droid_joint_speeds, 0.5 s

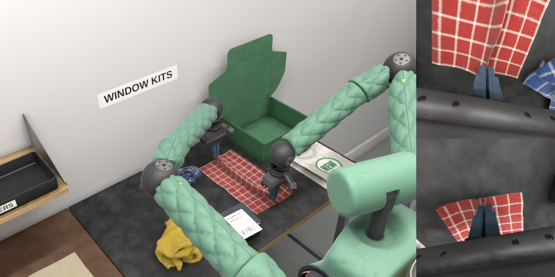R joints -51 135 49 138 94 -63 83, 540 -170 49, 10 0 -99, -1 100 0, 2. L joints 99 5 -102 67 108 -86 61, 868 -166 48, -11 0 -99, -2 100 0, 2. Torso joints 492. Base. Camera -289 776 1223, 63 -50 -59, -62 -78 -2

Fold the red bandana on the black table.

[-0.10, 0.14, 0.01, -0.02, -0.08, 0.07, 0.15, 0.95, -0.02, 0.09, -0.05, 0.09, -0.01, 0.06, -0.01, 0.95, 0.000, 0.000, 0.000, 0.000]
